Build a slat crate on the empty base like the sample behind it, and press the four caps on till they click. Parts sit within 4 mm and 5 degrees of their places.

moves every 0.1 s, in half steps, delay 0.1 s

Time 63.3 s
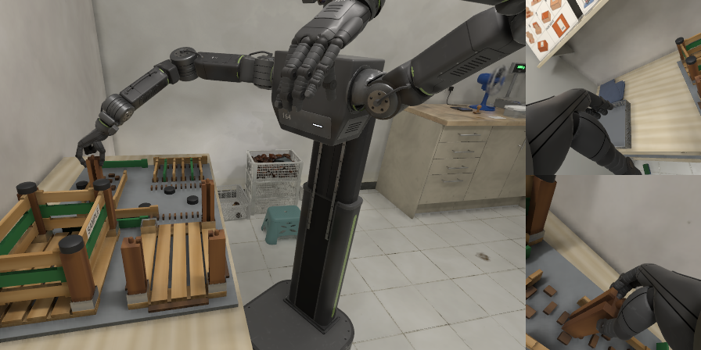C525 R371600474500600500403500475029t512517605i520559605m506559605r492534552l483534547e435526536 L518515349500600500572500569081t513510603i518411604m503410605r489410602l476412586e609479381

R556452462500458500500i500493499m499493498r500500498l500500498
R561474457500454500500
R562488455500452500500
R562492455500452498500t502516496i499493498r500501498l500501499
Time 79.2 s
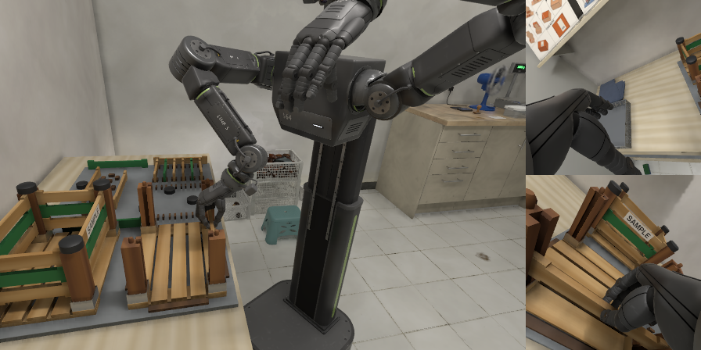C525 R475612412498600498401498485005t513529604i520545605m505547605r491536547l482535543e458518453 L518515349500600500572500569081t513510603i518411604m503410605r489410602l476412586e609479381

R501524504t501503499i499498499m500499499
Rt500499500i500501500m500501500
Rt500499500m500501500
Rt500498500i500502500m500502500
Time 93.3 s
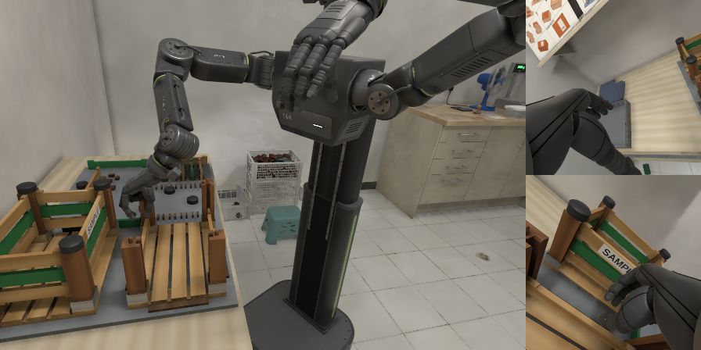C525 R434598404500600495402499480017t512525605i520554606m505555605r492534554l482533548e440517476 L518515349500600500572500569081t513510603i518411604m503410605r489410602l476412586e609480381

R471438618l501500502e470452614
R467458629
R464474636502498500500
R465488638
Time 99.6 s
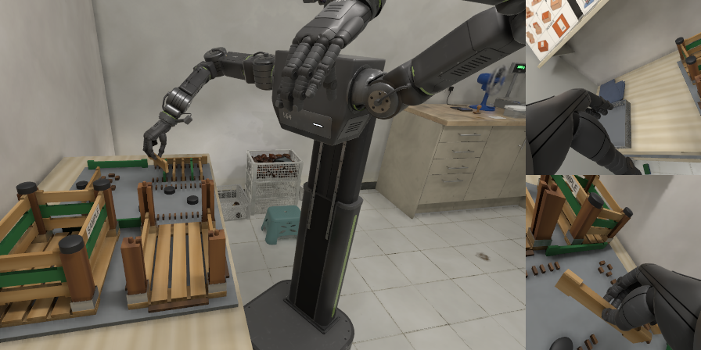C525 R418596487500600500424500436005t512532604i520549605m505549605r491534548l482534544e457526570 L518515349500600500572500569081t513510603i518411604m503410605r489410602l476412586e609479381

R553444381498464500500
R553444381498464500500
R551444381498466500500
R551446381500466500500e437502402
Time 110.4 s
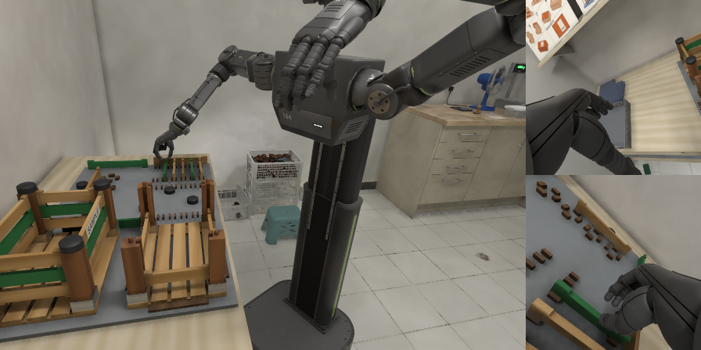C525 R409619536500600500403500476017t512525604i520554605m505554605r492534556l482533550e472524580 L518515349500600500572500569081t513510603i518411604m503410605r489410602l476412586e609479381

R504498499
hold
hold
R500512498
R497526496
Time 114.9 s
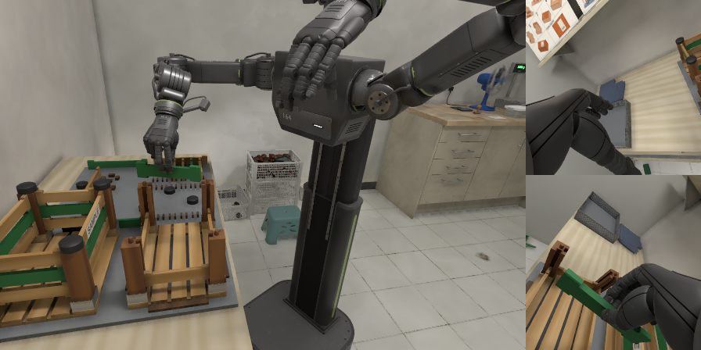C525 R452572409501600501493501400005t513530604i520547605m505548605r491535547l482535543e431530503 L518515349500600500572500569081t513510603i518411604m503410605r489410602l476412586e609480381

R546522372498464500500
R546526372496464501500
R539536392496468501500
R526552427496478501500
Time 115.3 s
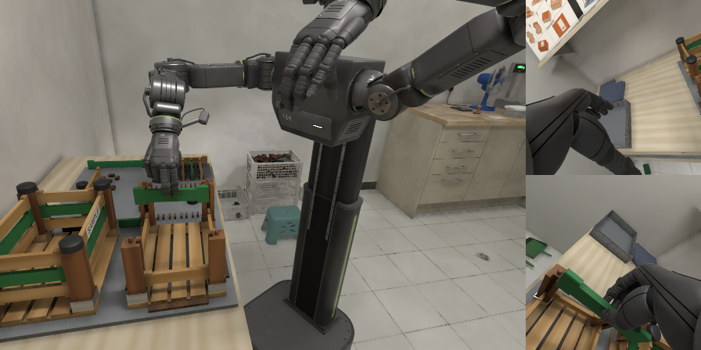C525 R460575386501600502514502401005t513530604i520547605m505548605r491535547l482535543e437532481 L518515349500600500572500569081t513510603i518411604m503410605r489410602l476412586e609480381

R513554463498488500500
R503538487
hold
R499504504
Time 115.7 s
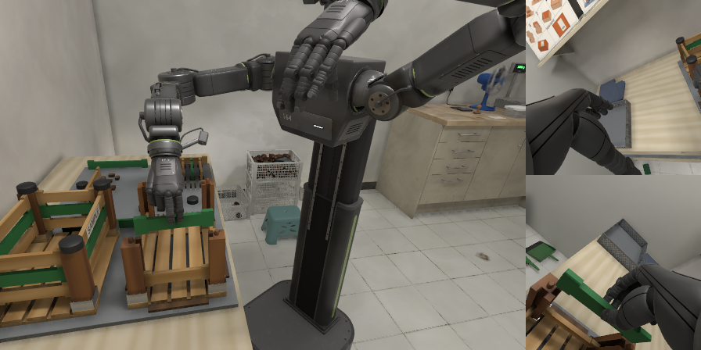C525 R464583376501600501525501403005t513530604i520547605m505548605r491535547l482535543e443537472 L518515348500600500572500569081t513510603i518411604m503410605r489410602l476412586e609480381

hold
hold
hold
hold
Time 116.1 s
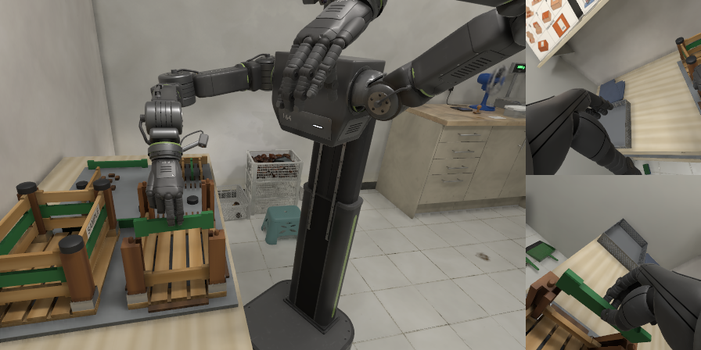C525 R464583376500600501525500403005t513530604i520547605m505548605r491535547l482535543e443537472 L518515349500600500572500569081t513510603i518411604m503410605r489410602l476412586e609480381

R499498506t503512496i498492497r500501499
R497498507
hold
hold
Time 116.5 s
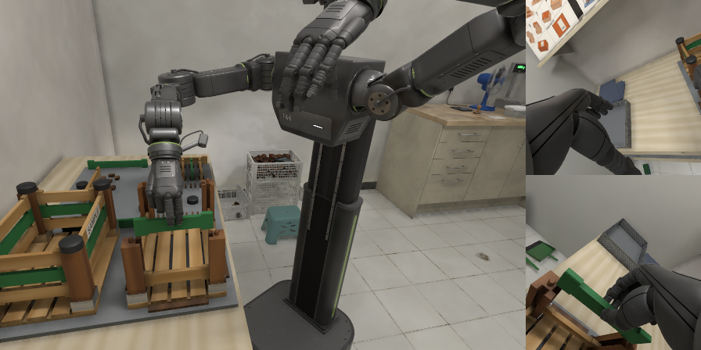C525 R463583376500600500524500403005t513530604i520547605m505548605r491536547l482535543e443537472 L518515349500600500572500569081t513510603i518411604m503410605r489410602l476412586e609480381

hold
R500504502500502502500
R500510502
R500518502
R499522504
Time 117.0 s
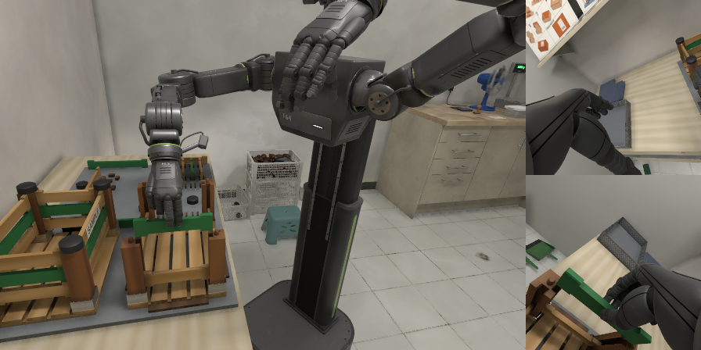C525 R463585376500600501524501403005t513530604i520547605m505548605r491536547l482535543e443537472 L518515349500600500572500569081t513510603i518411604m503410605r489410602l476412586e609480381

R499522504
R499520504
R501520504e503502495
R501522504e503502495
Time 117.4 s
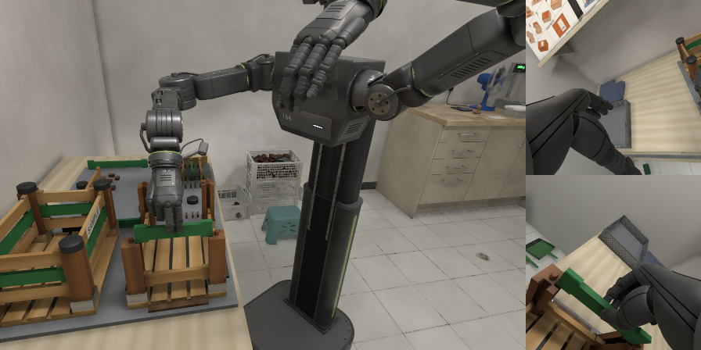C525 R463588376499600501524501403005t513530604i520547605m505548605r491536547l482535543e443540472 L518515349500600500572500569081t513510603i518411604m503410605r489410602l476412586e609480381

R501516504e503504495
hold
hold
hold
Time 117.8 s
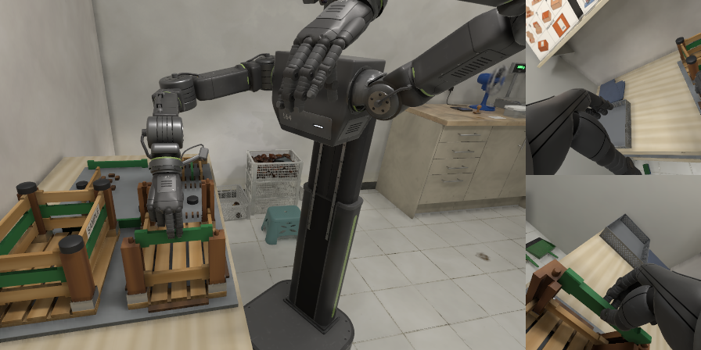C525 R463591376499600501524501403005t513530604i520547605m505548605r491536547l482535543e444540472 L518515349500600500572500569081t513510603i518411604m503410605r489410602l476412586e609480381

R500528502500500502500
R500556502
R501580504
R501582504
R501566504
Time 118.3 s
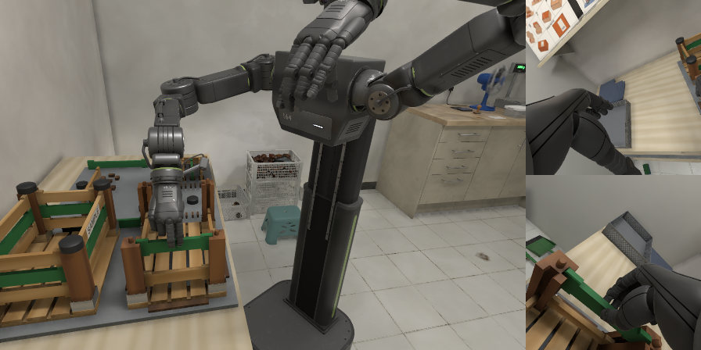C525 R463599376499600501523502403005t513530604i520547605m505548605r491536547l482535543e445544471 L518515349500600500572500569081t513510603i518411604m503410605r489410602l476412586e609480381

R501546504t501509497i499494498m500496498
R501524504t500503499i500498499m500499499
Rt500499500i500501500m500501500
Rt500499500
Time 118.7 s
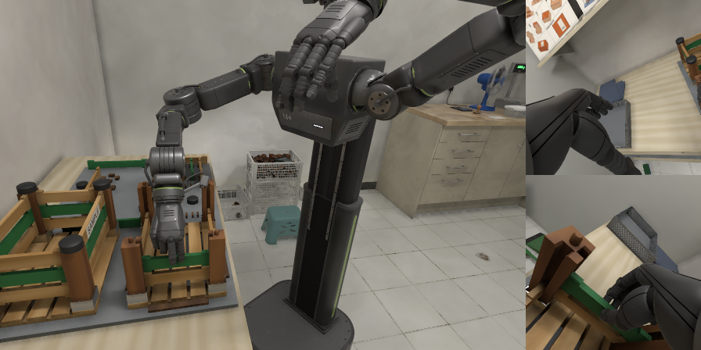C525 R463608376499600501524502403005t513530604i520547605m505548605r491536547l482535543e447549471 L518515349500600500572500569081t513510603i518411604m503410605r489410602l476412586e609480381

Rt500498500i500502500m500502500
Rt500498500i500503500m500503500
Rt500496500i500504500m500504500
Rt500497500i500504500m500504500r500500501l500500501
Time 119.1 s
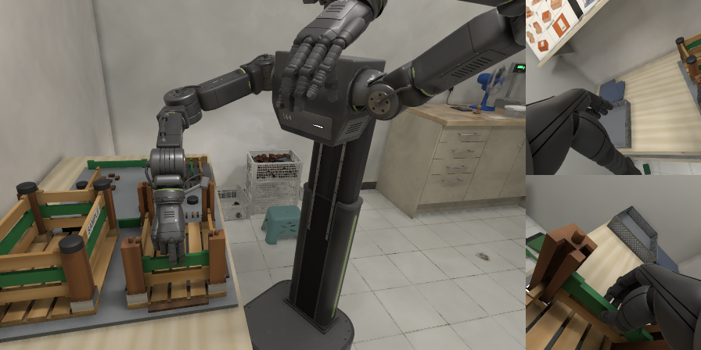C525 R463609376499600501524502403010t513527605i520549605m505550605r491536547l482535543e447549471 L518515349500600500572500569081t513510603i518411604m503410605r489410602l476412586e609480381

Ri500503500r500497503l500498504
Rr500499504l500499503
R501494504r500498504l500499505
R499470504r500500505
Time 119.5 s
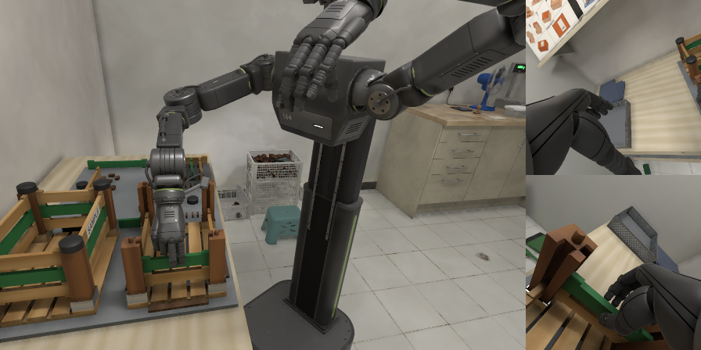C525 R463608376499600501524502403016t513525605i520553605m505554605r491534549l482533545e447549471 L518515349500600500572500569081t513510603i518411604m503410605r489410602l476412586e609480381

R497446513500502500500l501499503
R487438546500512500500r500500503l501499502e464462542
R478446584500524500500l501500501e447462580
R469458617500532500500r500500501l500500501
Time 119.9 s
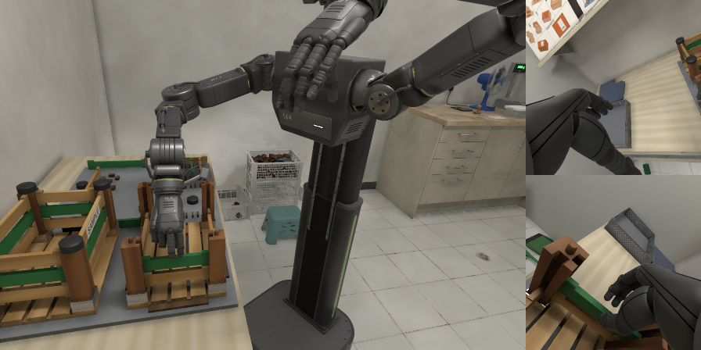C525 R462602378499600501522501402017t513525605i520554605m505554605r492534554l482533549e444546473 L518515348500600500572500569081t513510603i518411604m503410605r489410602l476412586e609480381

R463468632500536498500r500500501
R462474636500536498500
R462478636500536498500
R464484636502536500500
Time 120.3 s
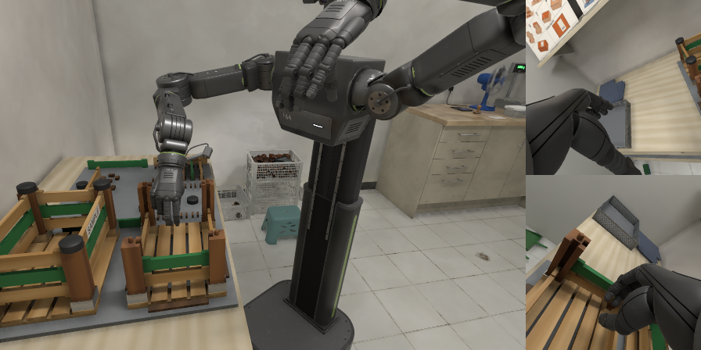C525 R457596398499600501503501400017t513525605i520554605m505554605r492534555l482533550e435542493 L518515349500600500572500569081t513510603i518411604m503410605r489410602l476412586e609480381

R462488636502538500500e487486629
R462496636502538500500e498488629
R463502638502538500500e506484631
R463508638502538498500
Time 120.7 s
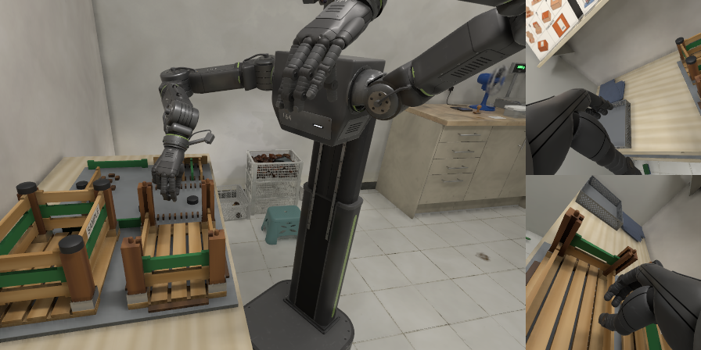C525 R450594420499600501481500402017t513525605i520554605m505554605r492534555l482533550e432540515 L518515349500600500572500569081t513510603i518411604m503410605r489410602l476412586e609480381

R463514638502538500500
R464522636502538500500
R464528634502536500500
R464530634500536500500
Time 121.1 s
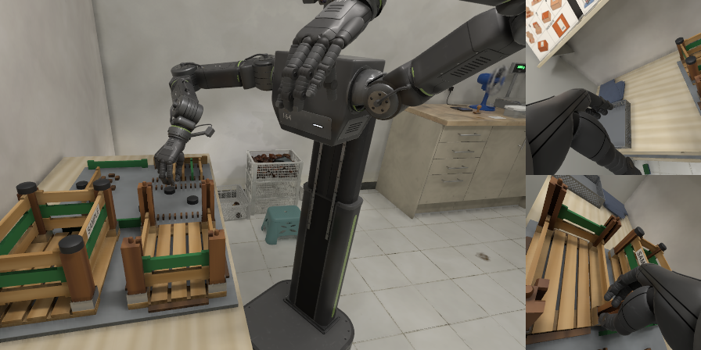C525 R444595443500600501460500408017t513525605i520554605m505554605r492534555l482533550e436538537 L518515349500600500572500569081t513510603i518411604m503410605r489410602l476412586e609480381

R464530634500536500500
R466530633500536500500
R465532631502536500500
R465532631502536500500
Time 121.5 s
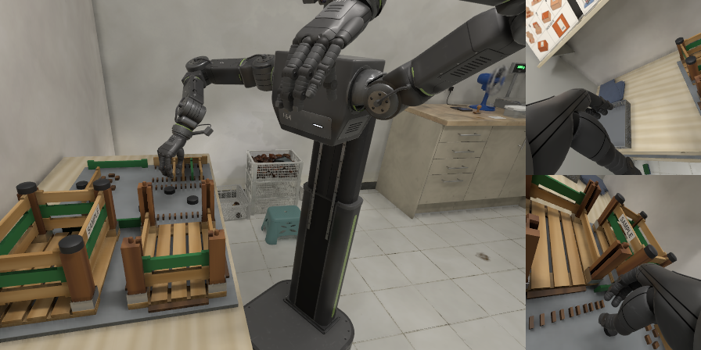C525 R438601465500600500442500419017t513525605i520554605m505554605r492534555l482533550e446533556 L518515349500600500572500569081t513510603i518411604m503410605r489410602l476412586e609480381

R465532631502536500500
R465530631500536500500
R465530631500536500500e562460555
R465530631500538500500e561466549
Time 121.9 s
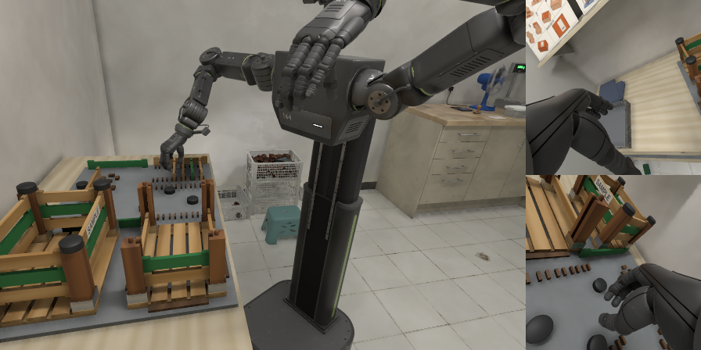C525 R432606487501600500426501433017t513525605i520554605m505554605r492534555l482533550e456526569 L518515349500600500572500569081t513510603i518411604m503410605r489410602l476412586e609480381

R465530631500538500500
R465530631502536500500
R465530630502536502500
R465530631502536502500
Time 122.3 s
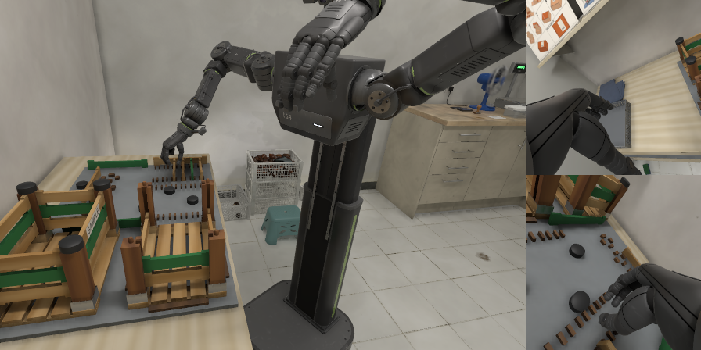C525 R425611509501600500413501450017t513525605i520554605m505554605r492534555l482533550e466520576 L518515349500600500572500569081t513510603i518411604m503410605r489410602l476412586e609479381

R467530627500536502500
R470526614500532500500
R476522595500526500500
R486512562500518500500
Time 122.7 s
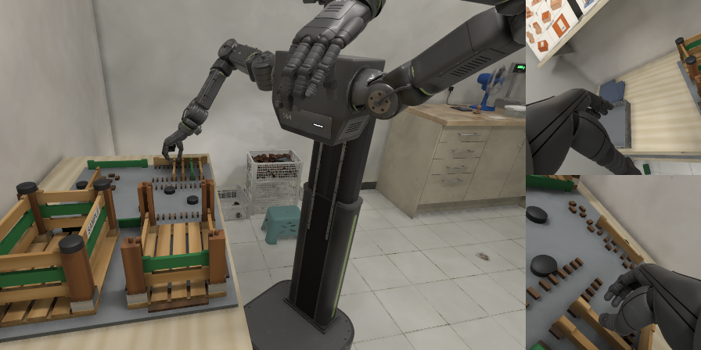C525 R419617530500600500405500469017t513525605i520554605m505554605r492534555l482533550e473518580 L518515349500600500572500569081t513510603i518411604m503410605r489410602l476412586e609479381

R494506532
hold
hold
hold
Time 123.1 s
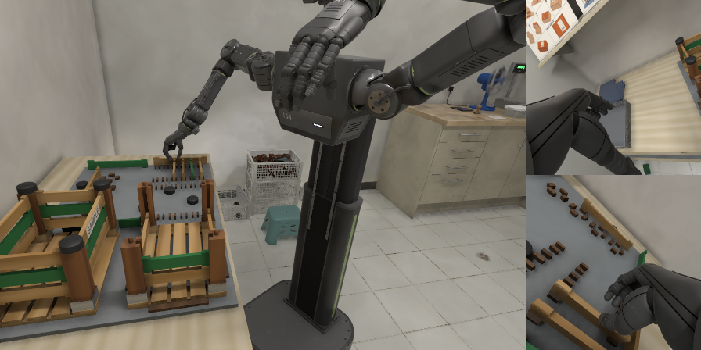C525 R417618538501600500403500476017t513525605i520554605m505554605r492534555l482533550e474519580 L518515349500600500572500569081t513510603i518411604m503410605r489410602l476412586e609479381

hold
hold
R504498497
R505498497
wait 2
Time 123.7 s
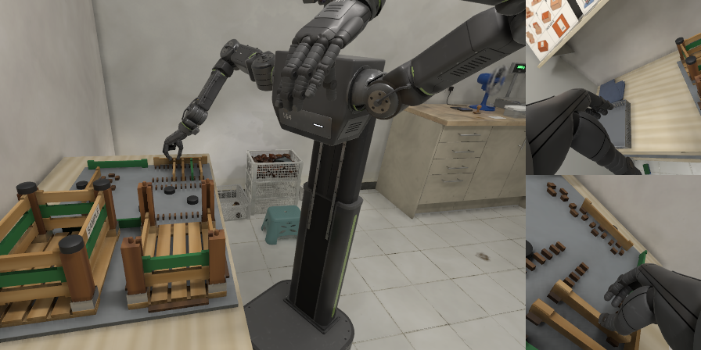C525 R417618538500600500403500476017t513525605i520554605m505554605r492534555l482533550e474519580 L518515349500600500572500569081t513510603i518411604m503410605r489410602l476412586e609479381

hold
R498512500
R496526499500498502500
R496540499
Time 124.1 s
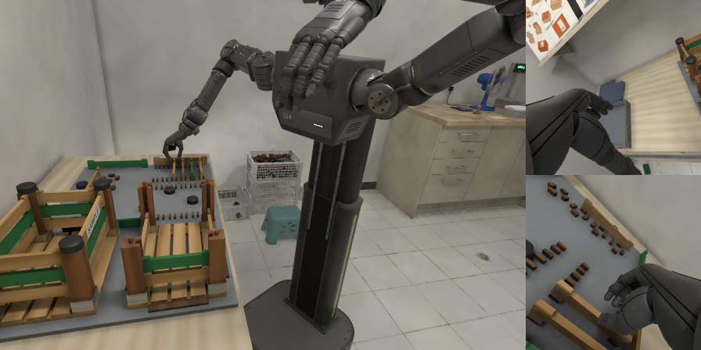C525 R417619538500600500403500476017t513525605i520554605m505554605r492534555l482533550e474519580 L518515349500600500572500569081t513510603i518411604m503410605r489410602l476412586e609479381

R498544500t500503500i500497500m500498501
R502540500t500505500i500495500m500496501
R502530502t500505500m500496500
R502518502t500505500i500495500m500494500
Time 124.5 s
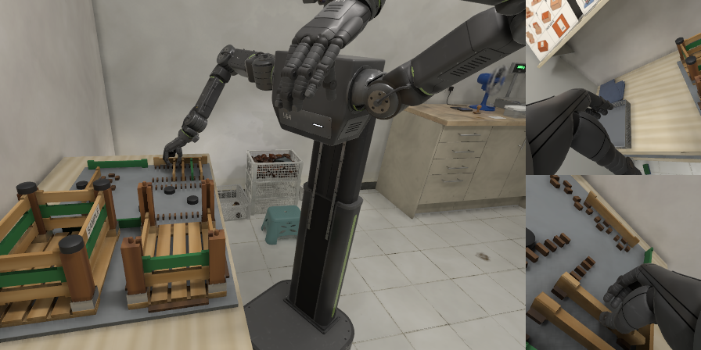C525 R417627537500600500403500475011t513528605i520551605m505551606r492534555l482533550e471524579 L518515349500600500572500569081t513510603i518411604m503410605r489410602l476412586e609479381

R502508502t500505500i500495500m500494500
Rt499500500i500498500
Rt500504499i499498499m500499499
Rt501510496i499497498m500498497r500500498l501500499
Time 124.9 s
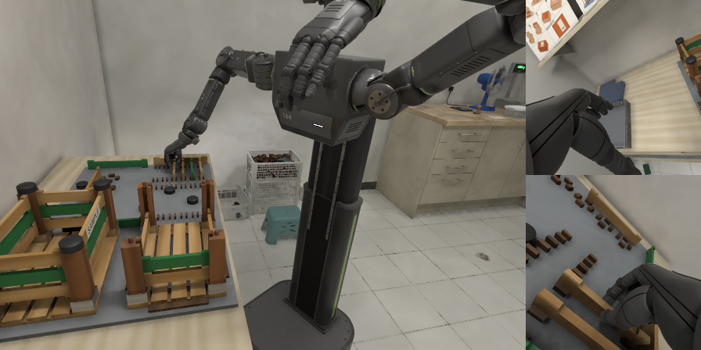C525 R417628538500600500403500475007t513528605i521547606m505547606r492534555l482533550e470526578 L518515349500600500572500569081t513510603i518411604m503410605r489410602l476412586e609479381

Rt502515495i499495498m500496497l501500498
R502484500r500500497
R504456497t501512496i498494498m499494497l501500498
R508430480500494500500t501511496i498493498r500500498l501500498
